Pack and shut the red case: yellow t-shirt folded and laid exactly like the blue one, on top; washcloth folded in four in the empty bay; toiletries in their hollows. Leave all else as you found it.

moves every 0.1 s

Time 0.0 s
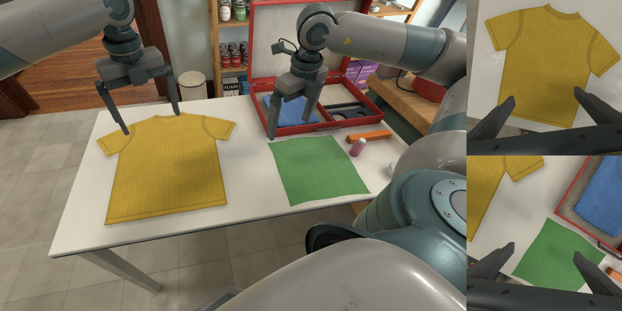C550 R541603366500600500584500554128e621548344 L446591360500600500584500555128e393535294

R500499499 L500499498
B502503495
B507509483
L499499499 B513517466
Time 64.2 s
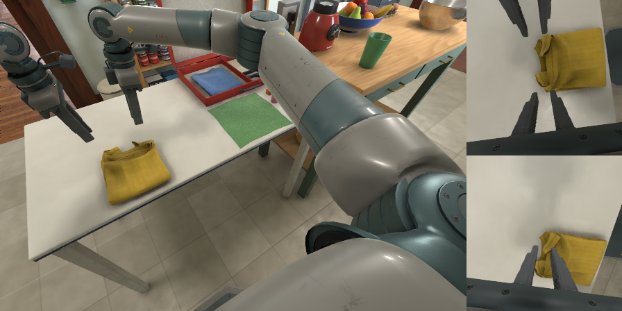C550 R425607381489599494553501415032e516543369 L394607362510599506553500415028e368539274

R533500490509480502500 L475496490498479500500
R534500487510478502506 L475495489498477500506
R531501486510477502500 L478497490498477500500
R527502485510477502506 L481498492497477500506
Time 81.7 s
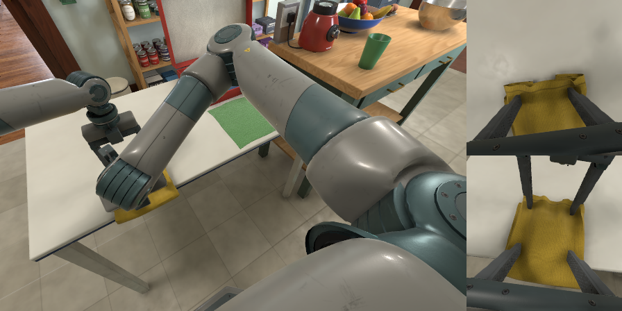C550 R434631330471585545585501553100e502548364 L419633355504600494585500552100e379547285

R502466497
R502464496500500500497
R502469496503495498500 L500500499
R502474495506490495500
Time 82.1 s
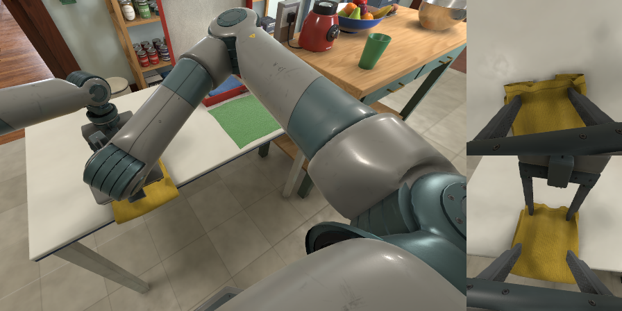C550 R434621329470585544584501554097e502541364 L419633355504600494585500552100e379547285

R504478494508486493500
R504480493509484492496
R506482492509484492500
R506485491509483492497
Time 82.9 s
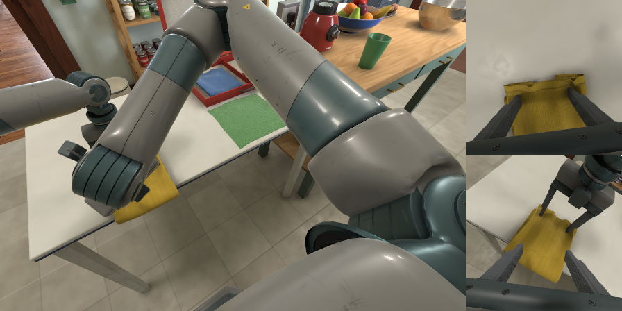C550 R437611325468581550559476577090e497527360 L419633355504600494585500552100e379547285

R507499490512483490500
R507499490512483490500
R507499489513483490500
R507499490513483490500
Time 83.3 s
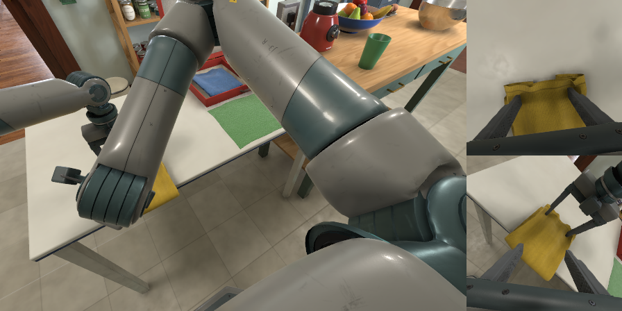C550 R439611322467577554540460582090e491523355 L419633355504600494585500552100e379547285

R507499489513483490500
R507500490513483490500
R507500490513483490500
R506500491513484490500
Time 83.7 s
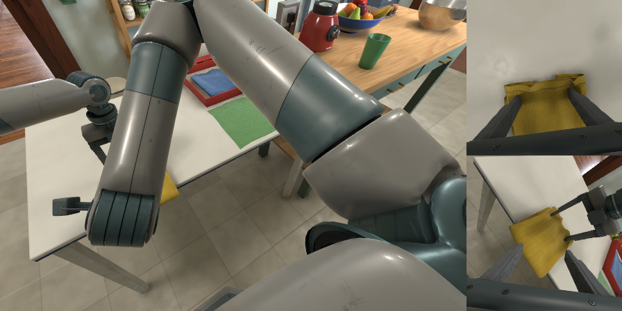C550 R441611319465573558522446581090e485519349 L419633355504600494585500552100e379547285

R506501491513484490500
R506503492514485489500
R505506492514485489500
R505510492514486489500
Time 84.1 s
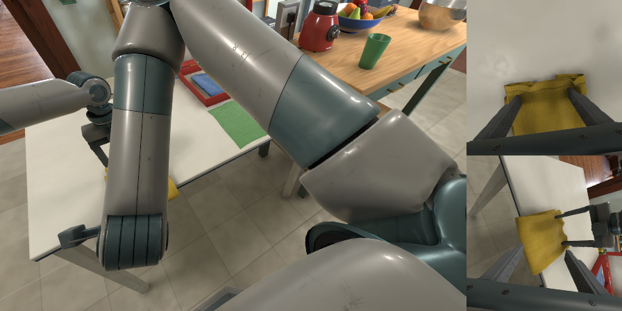C550 R443612317462569562501433575090e477518342 L419633355504600494585500552100e379547285

R505513492514486489500
R505516493514486489500
R504518494514485489500
R502518496514486490500
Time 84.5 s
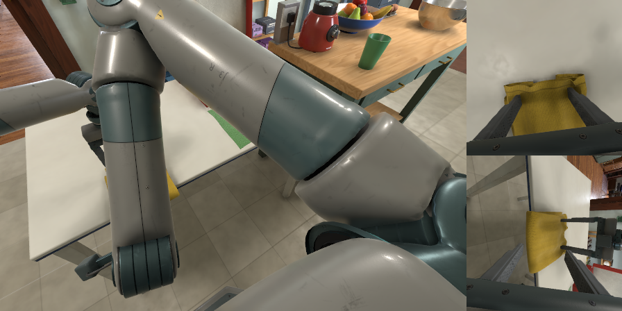C550 R444617314460563566479423560090e468520333 L419633355504600494585500552100e379547285

R500519500511490493500
R498520504
R495522509504498499500e497525505
R492522512503499501500e504531516
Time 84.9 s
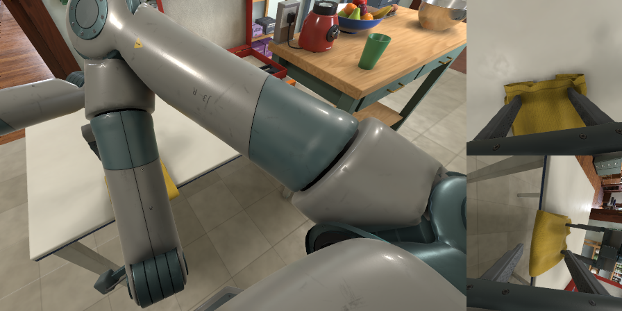C549 R443624315458559569469419550090e462526329 L419633356504600494585500552100e379547285

R494517510e506526517
hold
R499503502
hold
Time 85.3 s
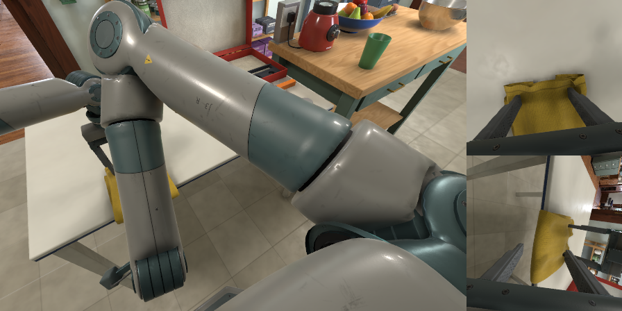C550 R442628318457557570470418549090e464532332 L419633355504600494585500552100e379547285

hold
R501499500
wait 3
R497505507
R494511514
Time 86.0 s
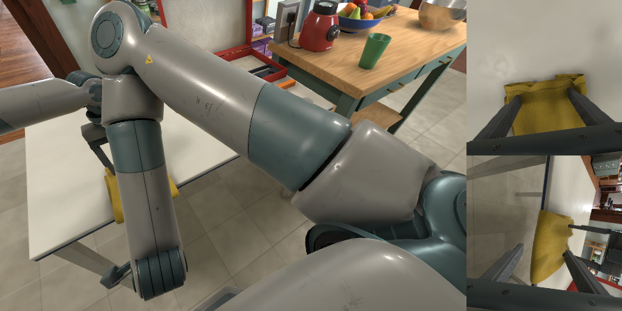C550 R441628318457557570470418549090e464532333 L419633355504600494585500552100e379547285

R493513516
R494511514
hold
hold
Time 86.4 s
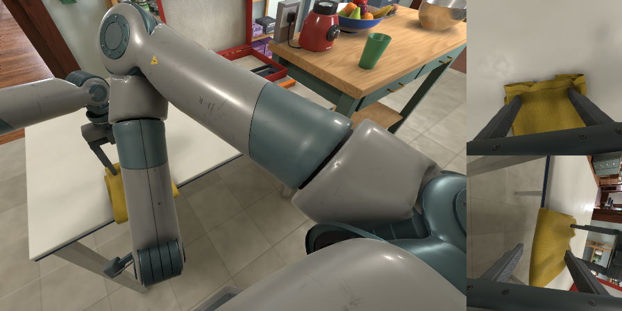C550 R439632323457557570470418549090e465533335 L419633355504600494585500552100e379547285

R499500501
R500499500500500500476
hold
hold
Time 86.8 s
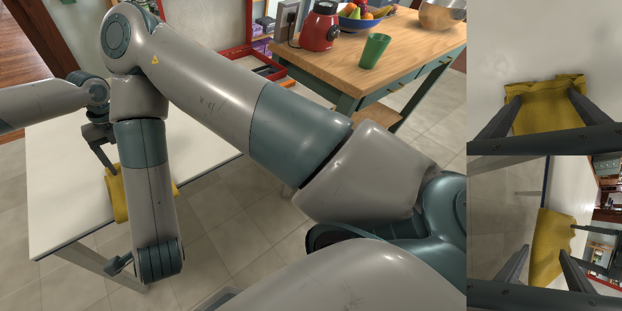C550 R439632323457557570470418549066e466533335 L419633355504600494585500552100e379547285

hold
R501500499500500500480
hold
R501500499500500500484
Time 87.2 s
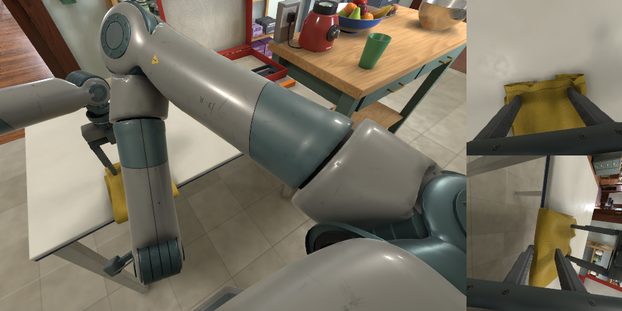C550 R439632323457557570470418549046e466533335 L419633355504600494585500552100e379547285

hold
R501499500500500500490
R501499500500500500490
R501499500500500500495
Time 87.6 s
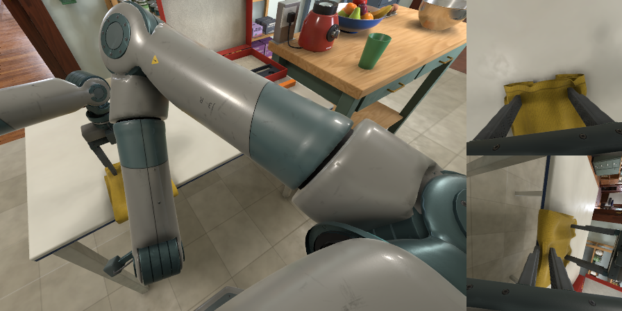C550 R439632323457558570470418549020e466533335 L419633355504600494585500552100e379547285

hold
hold
hold
R500499499500500500492
R500499499500500500492
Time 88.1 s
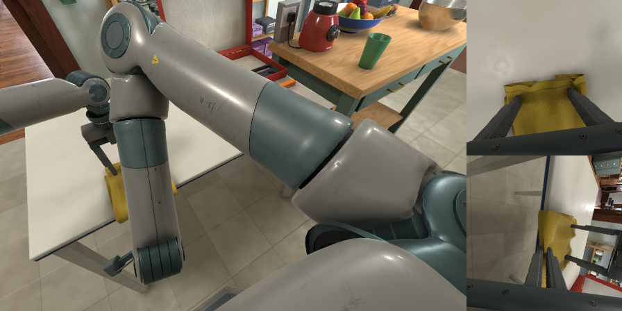C550 R439632323457558570470418549007e466533335 L419633355504600494585500552100e379547285

hold
hold
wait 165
L501497500
L501484500
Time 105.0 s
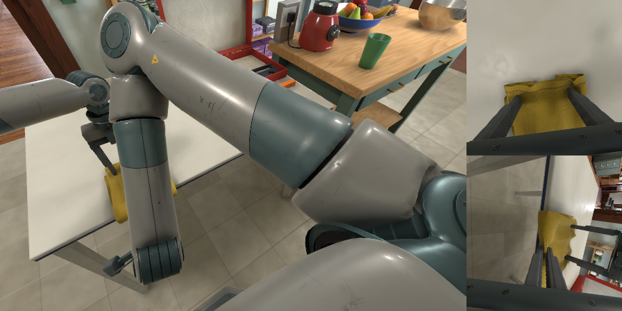C550 R439632323457558570470418549007e466533335 L419632355504600494585500552100e379547285

L500468500
L500459500
L499457498500500500494e499476497
L497463496
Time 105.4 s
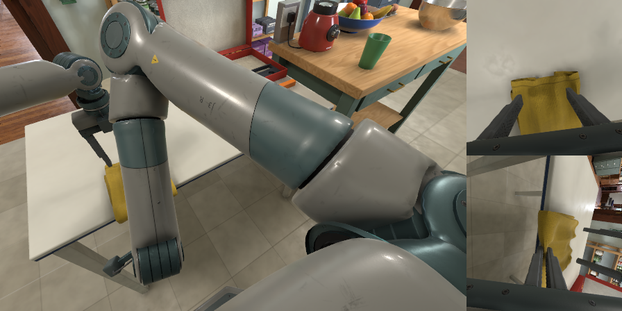C550 R439632323457558570470418549007e466533335 L419621355504600495585499552094e378542284

L491469493501499501494
L483475487
R501499500 L475479481501499501495
R500496502496501498500 L467481474501499501500
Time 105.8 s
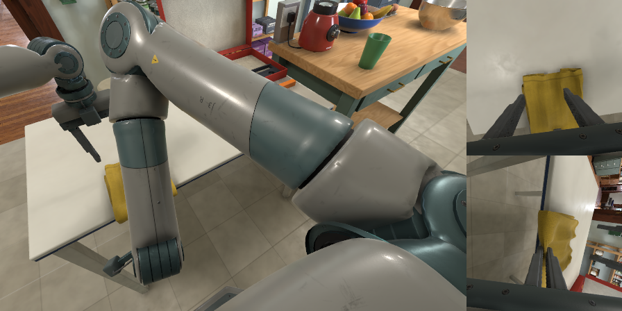C550 R439632323457558569470418549007e466533335 L413613352503600496585500553083e374536280

R498492504492501495500 L460483469501499501494e469489465
R496486507489500493500 L454484465501499501500e466488458
R494479510487500492500 L451485462501499501494
R493473512487500492500 L450486460501499501500
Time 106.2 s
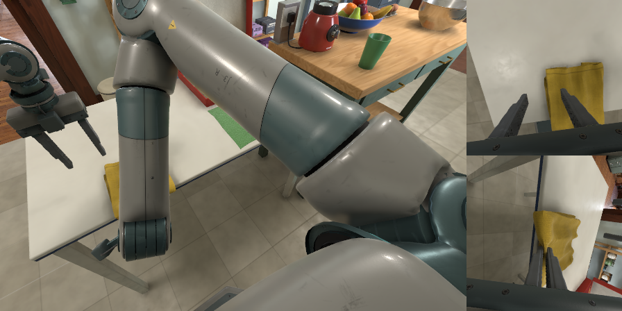C550 R438629325462567564465426557007e473523340 L401609343502600497584499554071e364532267

R491469513486500492500 L449486459501499501494
R491467513486500492500 L451487459501499501500
R491467512486500492500 L453488460501499502495
R493468511487500493500 L458488464e480495458
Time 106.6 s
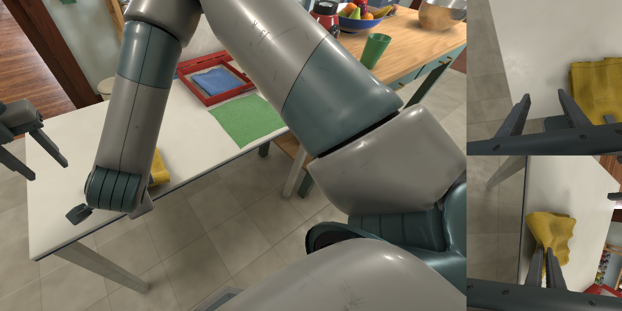C549 R435618330470580552458440568007e488508346 L383605329501600499584499555060e353531251

R494468509488500493500 L464488467501499502493
R495468508488500494500 L471488469
R496469507488500494500 L478488470500500501493
R496469506488500494500 L483487469
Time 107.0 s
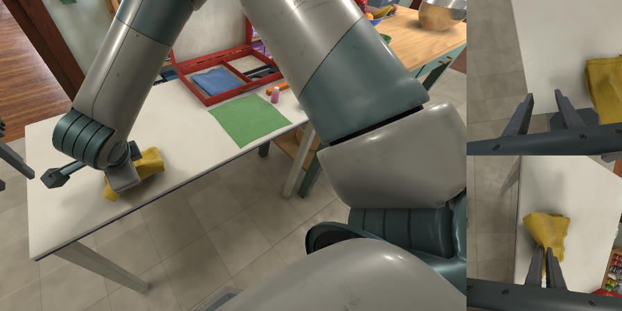C549 R433608333476588541454453575007e500498349 L373601319500600500583500555046e348529239

R496469506488499493500 L488488468500500500494
R497468505488499493500 L493489467
R498469504488500493500 L496490467
R499470502489503495500 L498492476
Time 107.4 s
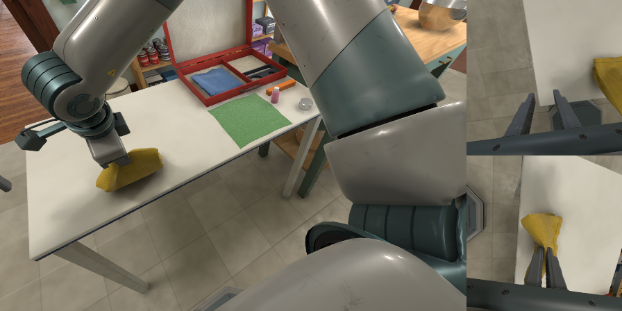C549 R431599335483594529451467580007e508494350 L370598309500600501583500555040e345529228

R500471502490506495500 L500495486
R500472502491508496500e509509510
R501473502492509496500e508526520
R502473502492509496500e507539526
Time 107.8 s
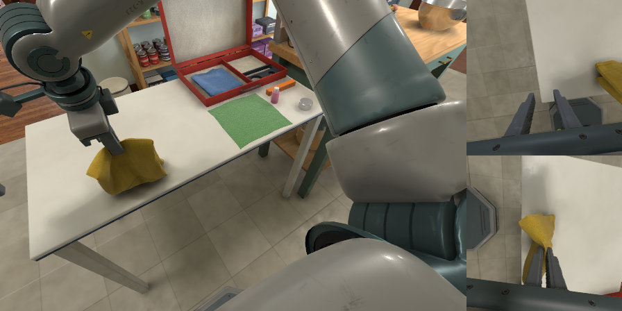C549 R431591335488597521456476586007e512495353 L370597307500600500583500555040e344529225

R503474502491509496500e504541524
R503474503491510496500e502533518
R503475502491510496500e500523511
R504475502492514497500e500511505
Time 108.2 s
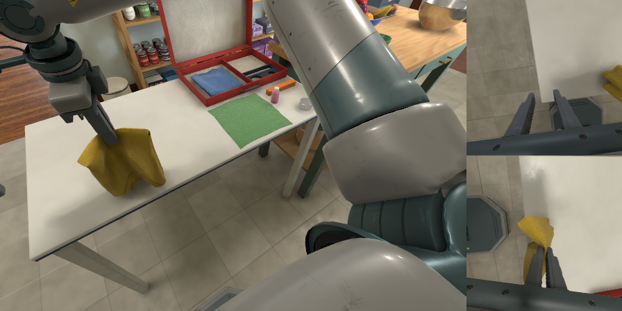C550 R431583336494599512464486592007e513506359 L370597307500600500583500555040e344529225

R504476502493518498500
R505477504494521499500
R506477505494522499500
R507478505494523499500
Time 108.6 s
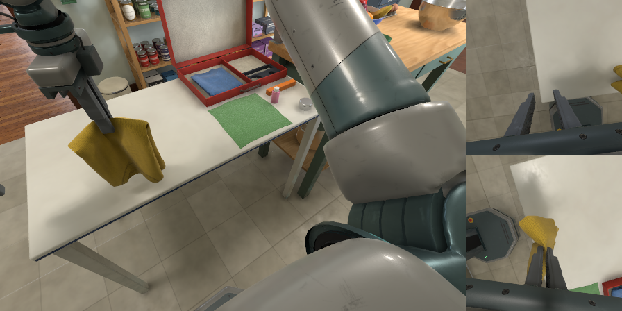C549 R433575337498600505487495599007e515505360 L370597307500600500583500555040e344529225

R507480505494522499500
R505486503495516499500
R504491502
R503496501499504500500
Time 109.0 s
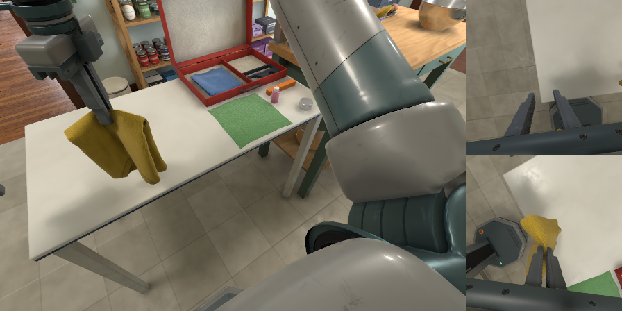C550 R434571339500600500503500600007e516504359 L370597307500600500583500555040e344528225

hold
hold
hold
hold
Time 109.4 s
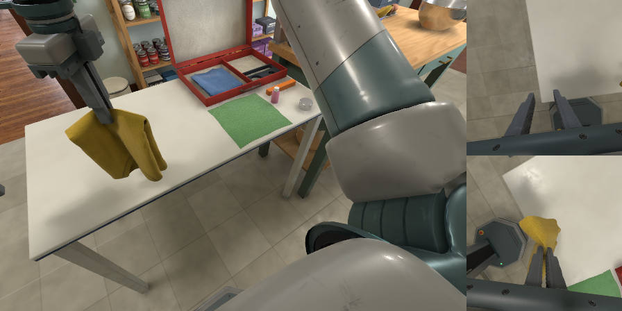C550 R434571339500600500504500600007e517504360 L370597307500600500583500555040e344529225

hold
hold
R502499500 L502498500
hold
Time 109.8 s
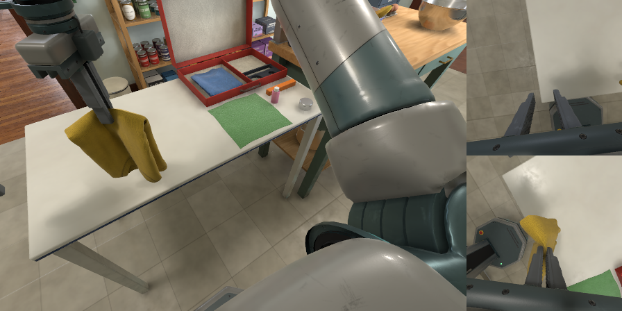C550 R434571339500600500504500600007e517504360 L370597307500600500583500555040e344529225

hold
hold
L501499500
hold
hold
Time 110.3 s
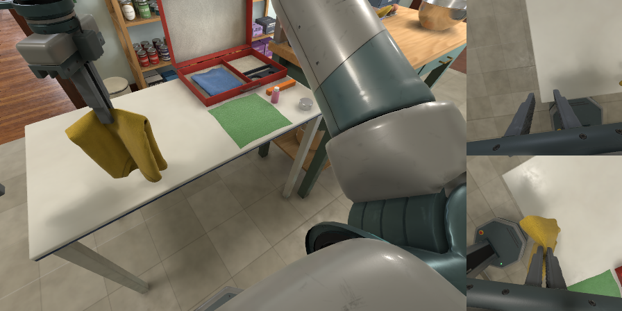C550 R434571339500600500504500600007e517504360 L370597307500600500583500555040e344528225

hold
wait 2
R502499505500508500500
R503499510500516500500e502497499
R503499515500522500500e504496499
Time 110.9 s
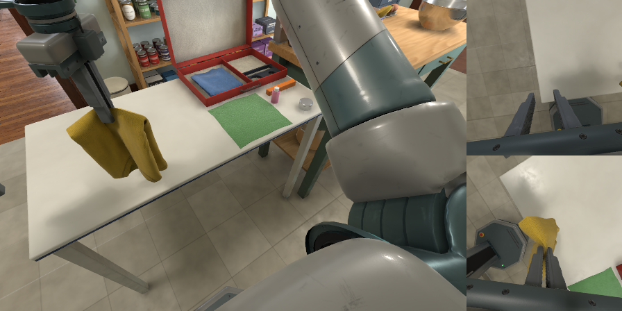C549 R434571340500600500508500600007e517503360 L370597307500600500583500555040e344528225

R504499517500524500500e504496499
R503499517500525500500
R503498517500526500500
R503498517500526500500
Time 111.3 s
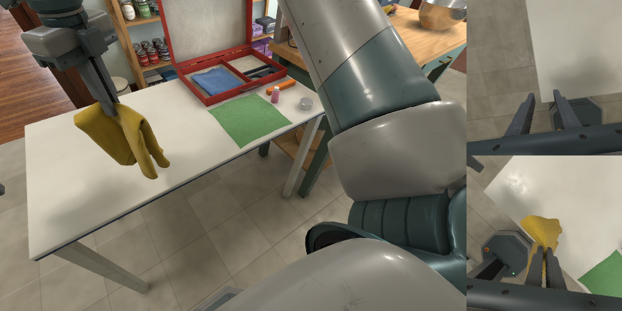C550 R435571345500600500537500593007e519502359 L370597307500600500583500555040e344528225

R504498517500525500500
R504498518501525501500
R503498518501525501500
R503499518501525500500e502496499
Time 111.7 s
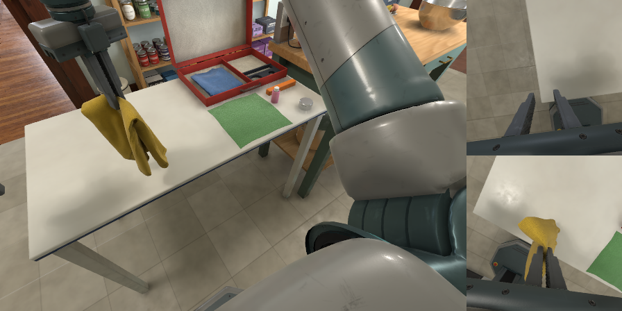C550 R435570350500600500558500581007e521501359 L370597307500600500583500555040e344528225

R503499517500526500500e501496499
R503499517500526500500e501497499
R504499517500525500500e501498499
R504498517500525500500
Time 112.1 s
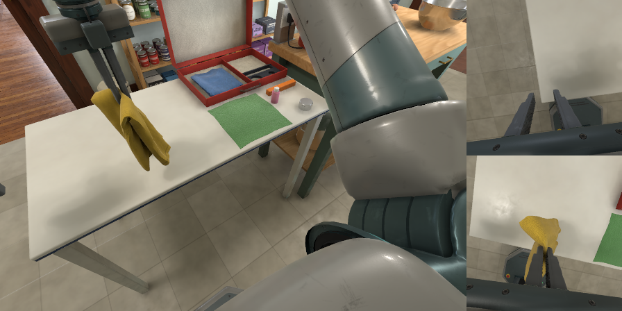C550 R436571357500600500580500559006e521500359 L370597307500600500583500555040e344529225

R503498517500525500500
R503498517500525501500
R503498517500526501500
R503498517500526500500
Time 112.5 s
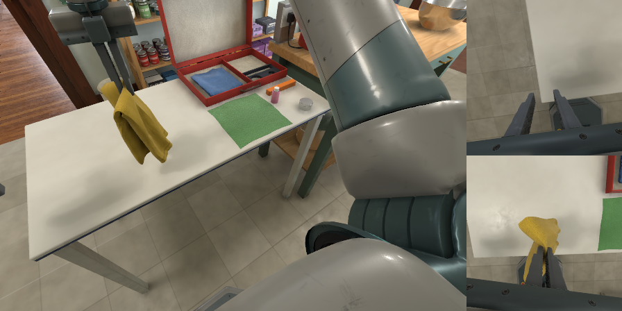C550 R437570362500600500594500535006e522499359 L370597307500600500583500555040e344528225

R503498517500525500500
R503499517501525500500
R503499517501525500500e498498498
R504499517501525500500e497497498
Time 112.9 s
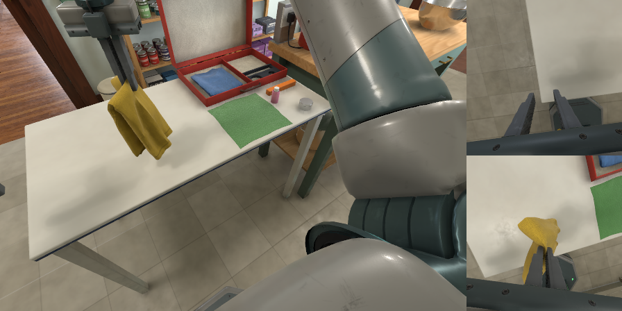C550 R437570368500600500600500508006e522498358 L370597307500600500583500555040e344528225

R504498517500525500500e497498498
R504498517500526500500e497500499
R503498517500526501500e496500499
R503498518501526501500
